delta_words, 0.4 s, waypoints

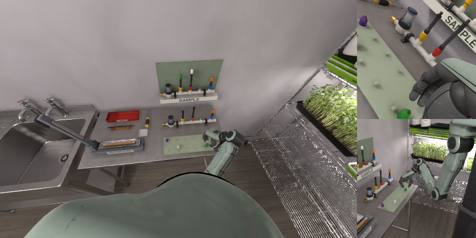R 213 756 401, 0 100 0, -46 0 89, 33, tips 19 30 148, 31 82 150, 8 83 150, -14 48 79. Base. Head 25 51. Camera 818, 0 78 63, 100 0 0

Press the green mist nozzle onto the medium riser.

R left 2 down 32 close 19t500507500i500493500m500493500r500501500 B500500499 E500500
